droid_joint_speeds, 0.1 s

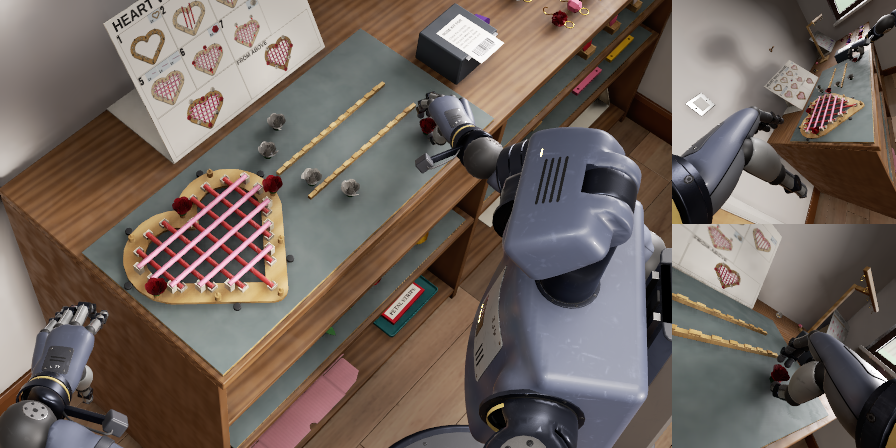R joints -42 8 43 119 -17 -39 57, 215 -614 34, 21 -43 -88, 40 -78 48, 31, tips 15 24 124, 24 71 125, 6 70 125, -10 40 66, -22 39 60. L joints 71 18 -46 45 108 -82 -70, 660 71 247, -2 -41 -91, -5 91 -40, 96, tips 15 12 123, 21 -106 124, 4 -106 125, -13 -107 122, -28 -104 102. Torso joints 708. Camera 296 711 1621, 3 -56 -83, -99 -14 5

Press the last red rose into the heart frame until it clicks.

[-0.05, 0.04, 0.03, 0.10, 0.08, -0.09, -0.02, 0.75, 0.000, 0.016, 0.002, 0.000, -0.016, 0.000, 0.000, -0.020, 0.000, 0.000, 0.000, 0.000, 0.000, 0.000, 0.000, -0.01, 0.01, 0.00, 0.02, 0.00, 0.00, 0.00, 0.00, 0.000, 0.000, 0.000, 0.000, 0.000, 0.000, 0.000, 0.000, 0.000, 0.000, 0.000, 0.000, 0.000, 0.000, 0.000, 0.001]
